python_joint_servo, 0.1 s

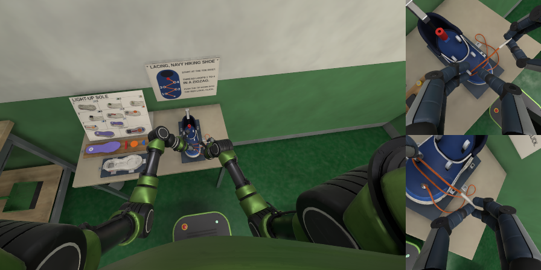R joints -14 -6 92 20 -68 41, 538 -106 126, 73 -4 -69, 50 -64 58, 0, tips 0 -7 145, 12 7 146, -12 2 144. L joints -12 7 83 45 -89 36, 546 10 156, 46 -36 -81, -76 -64 -14, 13, tips 0 16 146, 12 -15 146, -12 -14 147. Torso joints 834. Base. Head -8 60. Camera 99 -9 1003, 49 -7 -87, -14 -99 0
right.servo_j([-0.238, -0.101, 1.611, 0.344, -1.191, 0.708])
right.gripper.move(0.000)
right.move_thumb(0.000, -0.007, 0.145)
right.move_index(0.012, 0.007, 0.146)
right.move_middle(-0.012, 0.002, 0.144)
left.servo_j([-0.201, 0.118, 1.445, 0.777, -1.560, 0.632])
left.gripper.move(0.013)
left.move_thumb(0.000, 0.016, 0.146)
left.move_index(0.012, -0.015, 0.146)
left.move_middle(-0.012, -0.014, 0.147)
torso.move(0.834)
base.move(0.000, 0.000, 0.000)
head.move(-0.137, 1.047)

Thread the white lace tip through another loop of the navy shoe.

right.servo_j([-0.211, -0.114, 1.631, 0.352, -1.206, 0.684])
right.move_thumb(0.000, -0.001, 0.142)
right.move_index(0.012, -0.002, 0.141)
right.move_middle(-0.012, 0.001, 0.143)
left.move_middle(-0.012, -0.015, 0.147)
